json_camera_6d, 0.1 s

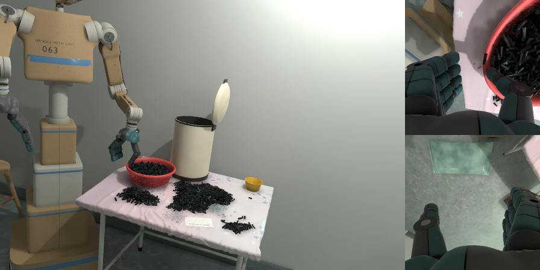R -720 25 1140, -14 95 27, 87 -1 49, 156, tips 0 -96 181, 43 93 184, 14 93 184, -14 93 184, -43 93 184. L -448 130 1821, -27 93 23, 93 31 -17, 59, tips 0 46 181, 43 -38 183, 14 -38 183, -14 -38 183, -43 -38 183. Camera 1472, 13 -95 -27
{"right": {"position": [-0.720, 0.025, 1.140], "rotation": [-0.466, -0.303, 0.831, 0.874, -0.014, 0.485], "gripper": 0.156, "thumb": [0.000, -0.096, 0.181], "index": [0.043, 0.093, 0.184], "middle": [0.014, 0.093, 0.184], "ring": [-0.014, 0.093, 0.184], "little": [-0.043, 0.093, 0.184]}, "left": {"position": [-0.448, 0.130, 1.821], "rotation": [0.233, -0.167, 0.958, 0.934, 0.313, -0.172], "gripper": 0.059, "thumb": [0.000, 0.046, 0.181], "index": [0.043, -0.038, 0.183], "middle": [0.014, -0.038, 0.183], "ring": [-0.014, -0.038, 0.183], "little": [-0.043, -0.038, 0.183]}}

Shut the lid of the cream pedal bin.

{"right": {"position": [-0.720, 0.025, 1.140], "rotation": [-0.466, -0.304, 0.831, 0.874, -0.013, 0.485], "gripper": 0.156, "thumb": [0.000, -0.096, 0.181], "index": [0.043, 0.093, 0.184], "middle": [0.014, 0.093, 0.184], "ring": [-0.014, 0.093, 0.184], "little": [-0.043, 0.093, 0.184]}, "left": {"position": [-0.463, 0.128, 1.826], "rotation": [0.232, -0.169, 0.958, 0.931, 0.325, -0.168], "gripper": 0.043, "thumb": [0.000, 0.037, 0.181], "index": [0.043, -0.039, 0.183], "middle": [0.014, -0.038, 0.183], "ring": [-0.014, -0.038, 0.183], "little": [-0.043, -0.038, 0.183]}}
